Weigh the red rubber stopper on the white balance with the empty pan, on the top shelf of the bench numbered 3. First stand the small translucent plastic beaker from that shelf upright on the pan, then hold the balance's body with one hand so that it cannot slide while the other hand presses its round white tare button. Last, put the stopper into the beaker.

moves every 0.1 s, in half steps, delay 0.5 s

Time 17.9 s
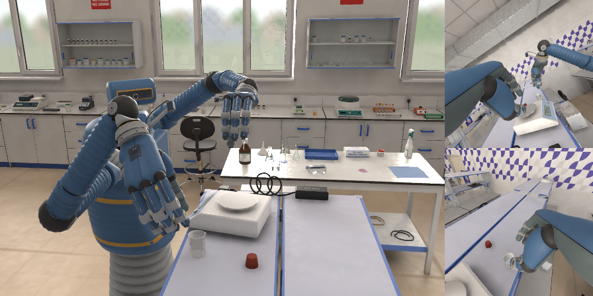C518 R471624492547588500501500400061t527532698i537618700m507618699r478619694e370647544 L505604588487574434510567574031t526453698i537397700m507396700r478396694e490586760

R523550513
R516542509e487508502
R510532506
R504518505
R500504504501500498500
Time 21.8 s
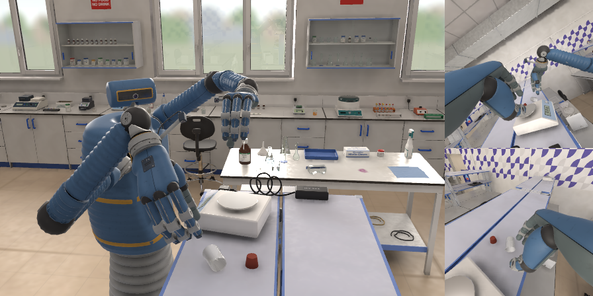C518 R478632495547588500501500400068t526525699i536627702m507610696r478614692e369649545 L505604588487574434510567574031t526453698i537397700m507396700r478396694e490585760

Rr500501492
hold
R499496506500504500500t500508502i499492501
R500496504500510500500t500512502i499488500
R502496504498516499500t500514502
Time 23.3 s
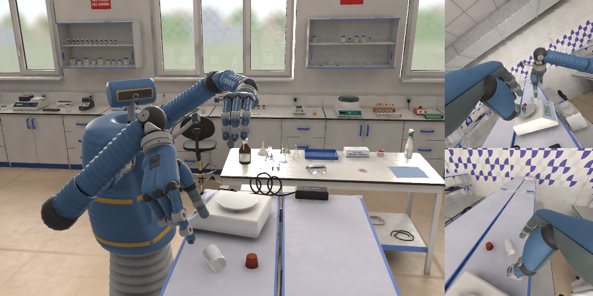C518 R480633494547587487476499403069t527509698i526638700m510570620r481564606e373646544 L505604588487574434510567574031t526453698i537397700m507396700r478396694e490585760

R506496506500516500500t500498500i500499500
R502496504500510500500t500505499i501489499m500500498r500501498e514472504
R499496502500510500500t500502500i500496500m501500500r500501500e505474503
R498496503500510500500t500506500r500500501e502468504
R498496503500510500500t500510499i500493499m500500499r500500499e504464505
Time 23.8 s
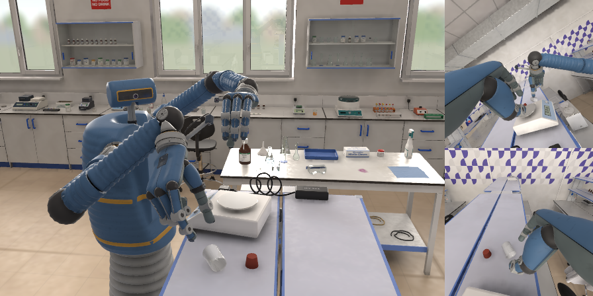C518 R482633493545586476455499411046t527524698i527623700m510570620r481564606e378640544 L505604588487574434510567574031t526453698i537397700m507396700r478396694e490585760

R501496503500512500500t500502500i500501500m499500501r500500501e506460506
R505498503498518499500e511446509
R505498503498524499500r500500501e516436512
R507498504498528499500t500499500i499502500e523426516
R505498503501528498500e528424519
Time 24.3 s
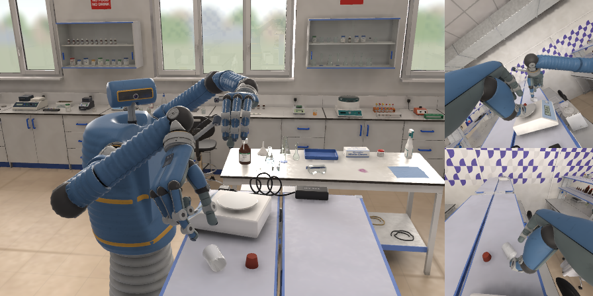C518 R484634493542586472446499416036t527531698i527616700m511570619r481565606e381634545 L505604588487574434510567574031t526453698i537397700m507396700r478396694e490585760

R506500501499528497500
R506500501498526499500e536434521
R506502501498526499500
R509500501498526499500e548436525
R509504501501526498500e554442526
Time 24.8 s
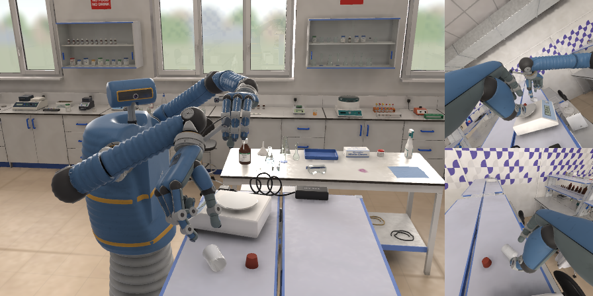C518 R485634492538586464433498426037t527531698i527618700m510570620r481565607e383624546 L505604588487574434510567574031t526453698i537397700m507396700r478396694e490585760

R509504501501526498500e557448526
R509506501498526499500e559458525
R509508501498524499500e560466523
R507514500498522499500e561476521
R506520497501518498500e556482518
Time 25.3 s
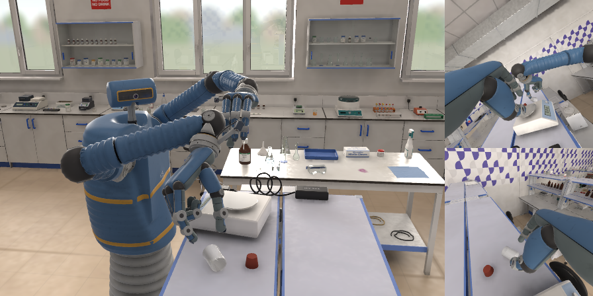C518 R487636491530585456418499443037t527532698i527618700m510570620r481565607e389609551 L505604588487574434510567574031t526453698i537397700m507396700r478396694e490585760

R504528493501514498500e546484517
R503532490498508499500e537484516
R501536491e529484514
R501530494e524490511
R499524497
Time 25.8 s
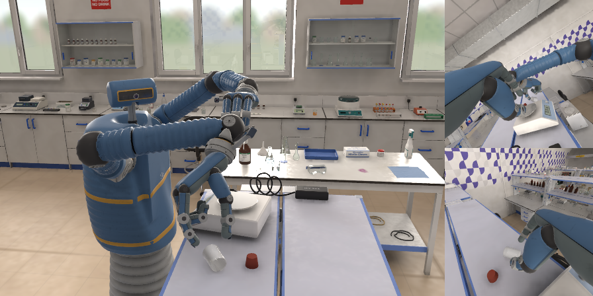C518 R489639489521584450408499461037t527532698i527618700m510570620r481565607e400600556 L505604588487574434510567574031t526453698i537397700m507396700r478396694e490585760

R498516499
hold
hold
hold
hold
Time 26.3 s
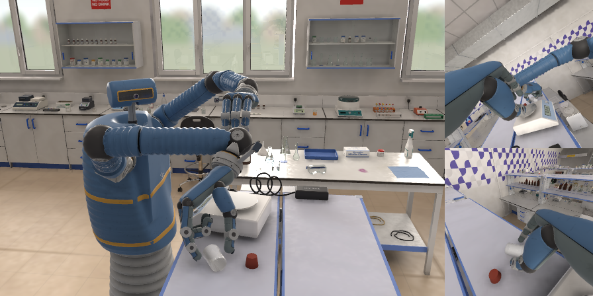C518 R491647486518584448406499466037t527532698i527618700m510570620r481565607e405596559 L505604588487574434510567574031t526453698i537397700m507396700r478396694e489585760

Rt500506500i500495500
hold
R497496505
Rt500505500i500495500
Rt500504500i500495500
Rt499504500i500495500
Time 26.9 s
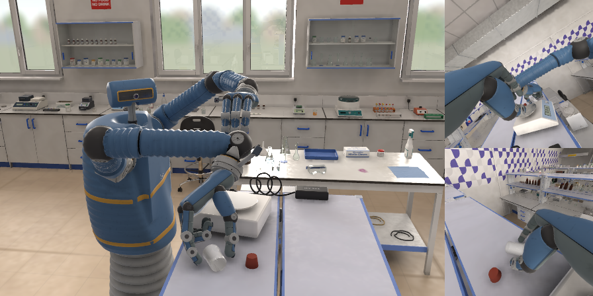C518 R491649486519584449406500465037t527532698i527618700m510570620r481565607e405596559 L505604588487574434510567574031t526453698i537397700m507396700r478396694e490585760

Rt500503500i500495500
Rt500503500i500495500
Rt500499500i500499500
Rt500503499i500496499m500500497r500500497
R495482504501500498500m500499495r500500495
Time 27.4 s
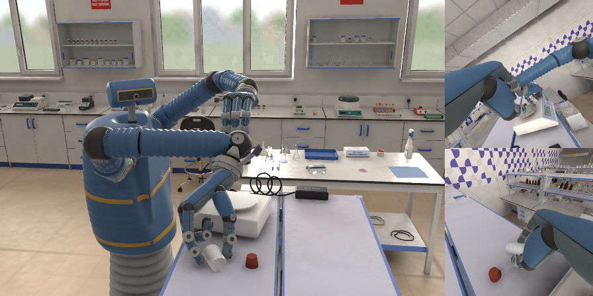C518 R491649486519584449406500465024t527540698i527611700m510570620r481565607e405596559 L505604588487574434510567574031t526453698i537397700m507396700r478396694e490585760

R497458505t500505499i500495499
R496440507503504490500m500500495r500500495
R498440511507506479500m500500495r500500495
R497450512513510469500m500500495
R497462512515510462500m500500495r500501496
R498470511515510462500
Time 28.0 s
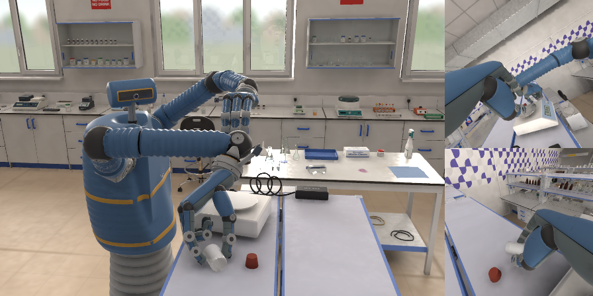C518 R491649486519584449406500465022t526541698i528608700m510570617r481565604e405596559 L505604588487574434510567574031t526453698i537397700m507396700r478396694e490585760

R500476512515510462500m500501497r500502498
R503478515516512463500
R503478518516512463500
R506476522517514466500
R505476524519514467500
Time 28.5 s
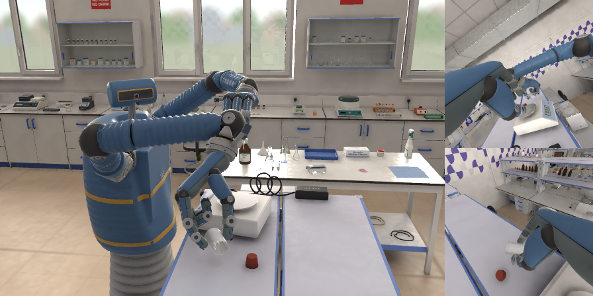C518 R492638488531583453406519471022t526541698i528608700m511569610r481565597e401594559 L505604588487574434510567574031t526453698i537397700m507396700r478396694e490585760

R507476525521514468500
R507476525521516468500
R506478526521516468500
R507478527522516469500
R506478529524516470500
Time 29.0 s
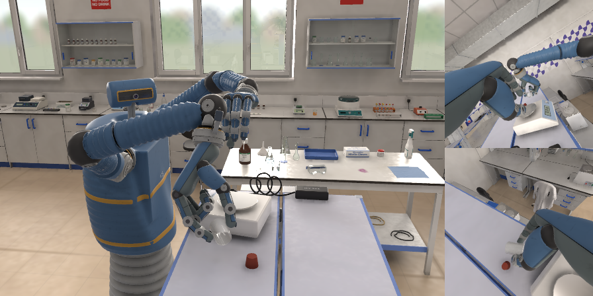C518 R495633490550576459414549485022t526541698i528608700m511570607r481567595e393599556 L505604588487574434510567574031t526453698i537397700m507396700r478396694e490585760

R507478532526518471500
R508478535525518473500
R509480537527518474500
R509480537528518475500e508526491
R509478537528518475500e512534486
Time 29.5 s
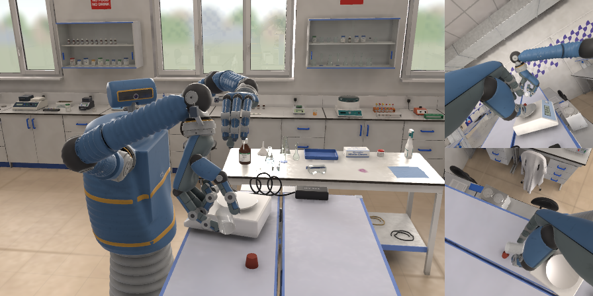C518 R498628496564567463429570505022t526541698i528608700m511570607r481567595e389603554 L505604588487574434510567574031t526453698i537397700m507396700r478396694e490585760

R509480537529518477500e511536488
R508482539529516477500e509530489
R507484541531516478500e505526491
R506482542533516479500e505528491
R506484542533518479500e503528490
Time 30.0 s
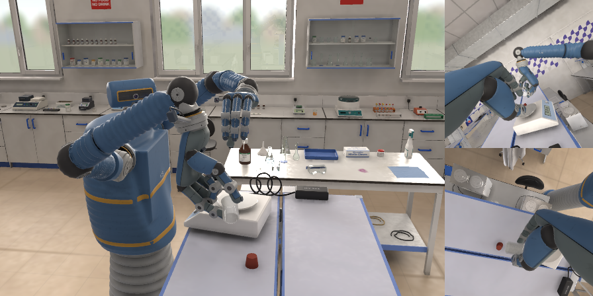C518 R501623503572559465449580531022t526541698i528608700m511570607r481567595e387607552 L505604588487574434510567574031t526453698i537397700m507396700r478396694e490585760

R505484544533518482500e505528491
R505486544533516482500e503530490
R503486543535514483500e502530492
R503488543537514484500
R501490542536514486500
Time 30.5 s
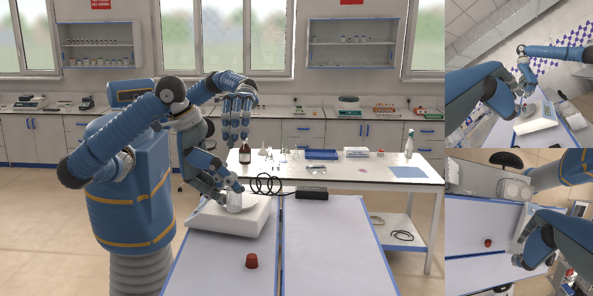C518 R504619511577555466470577556022t526541698i528608700m511570607r481567595e386615549 L505604588487574434510567574031t526453698i537397700m507396700r478396694e490585760

R501490542537514487500
R498494543537514487500t501505499
R499496541539512488500
R499498538538512490500
R499500538538510490500
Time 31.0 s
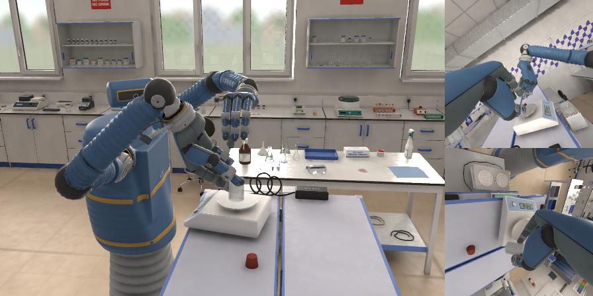C518 R506616520579553469490561578022t526541698i528608700m511570607r481567595e385622547 L505604588487574434510567574031t526453698i537397700m507396700r478396694e490586760

R500502537538510490500
R499504534537508491500
R498508531535508492500
R497512529532506493500
R497516526527506493500
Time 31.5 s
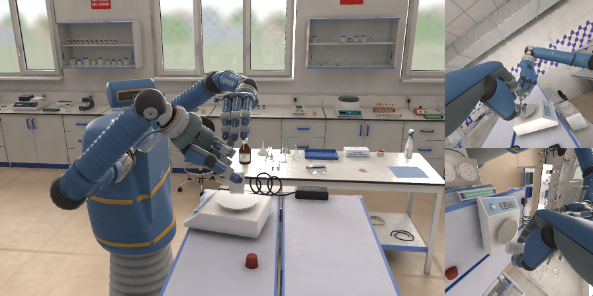C518 R506615528580554475506535593022t526542697i528608700m511570607r481567595e381630545 L505604588487574434510567574031t526453698i537397700m507396700r478396694e490585760

R495520520522504494500
R495526516514502496500
R496526511508500498500
R499520506
R497512505
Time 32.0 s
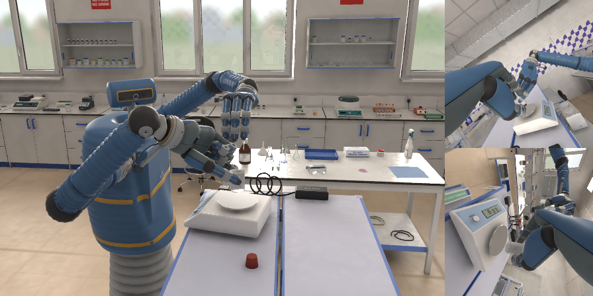C518 R507617536582555483516507598022t526542697i528608700m511570607r481567595e376640544 L505604588487574434510567574031t526453698i537397700m507396700r478396694e490586760

R497506505
hold
R497498505
hold
hold
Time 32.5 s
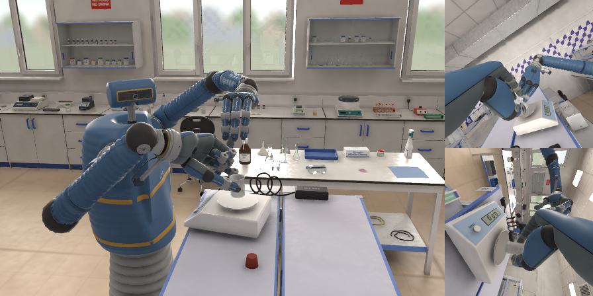C518 R507623538583555487519496598022t526542697i528608700m511570607r481567595e373648544 L505604588487574434510567574031t526453698i537397700m507396700r478396694e490586760

hold
hold
hold
R498498503
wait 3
R495500504
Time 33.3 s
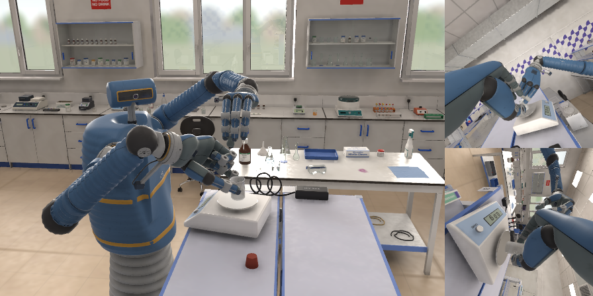C518 R507624538583555487518496598022t526542697i528608700m511570607r481567595e373649544 L505604588487574434510567574031t526453698i537397700m507396700r478396694e490586760

R494504506
R497504505
R497502505
R497500505
hold
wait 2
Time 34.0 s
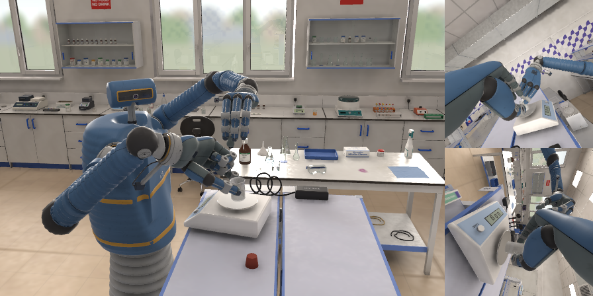C518 R507626538583555487518496598022t526542697i528608700m511570607r481567595e372650544 L505604588487574434510567574031t526453698i537397700m507396700r478396694e490586760

Rt501502500i500498500
Rt501500500i500499500
Rt500498500i500501500
Rt500497500i500503500
Rt500496500i499504500
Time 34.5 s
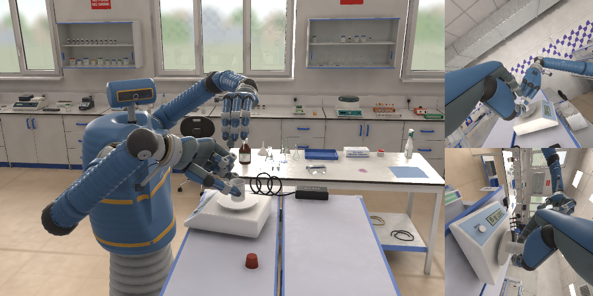C518 R507626538583554487518496598022t526542697i528608700m511570607r481567595e372650544 L505604588487574434510567574031t526453698i537397700m507396700r478396694e490586760

Rt501492500i499508499m500500503r500499503
Rm500502505r500498507
Rm500501506r500498508
Ri500502500m500502506r500499507
Rm500500503r500500505
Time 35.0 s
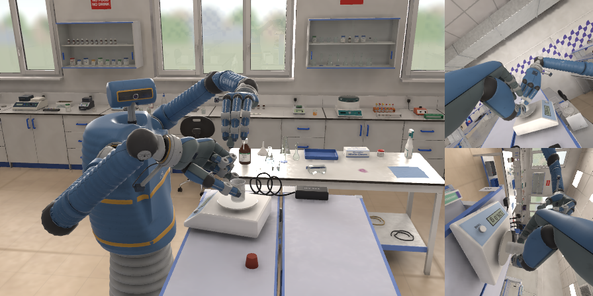C518 R507626538583555487518496598024t525540697i528610700m511570607r481567595e372650544 L505604588487574434510567574031t526453698i537397700m507396700r478396694e490586760

R487486506m500500504r500500503 L496506500
R470470508 L494524487
R443456507502502504500m500500503 L492546474
R416456502507506508500m500500503e487500499 L489564464
R402472494513512514500m500499502e478506501 L486572460
